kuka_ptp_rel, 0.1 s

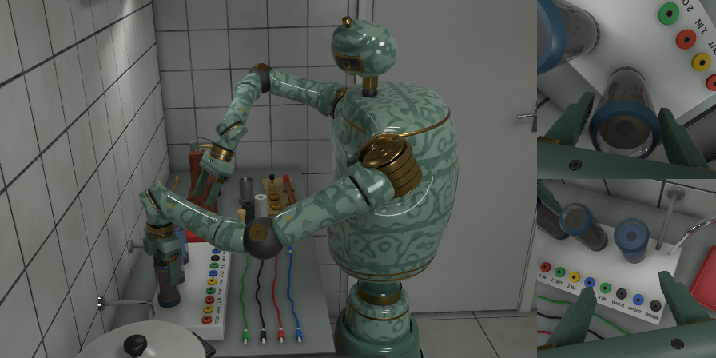R joints 110 39 -112 117 -129 65 -139, 495 -108 237, 43 22 -88, 48 -88 1, 70. L joints 66 9 -49 59 89 -124 -67, 584 118 132, 1 -1 -100, -57 82 -2, 70. Torso joints 367. Base. Camera 354 1298 896, -3 -92 -40, -100 4 -3

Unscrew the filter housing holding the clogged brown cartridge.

L: PTP_REL {A1 0.23, A2 -0.19, A3 0.15, A4 -0.88, A5 0.22, A6 0.24, A7 -12.19}
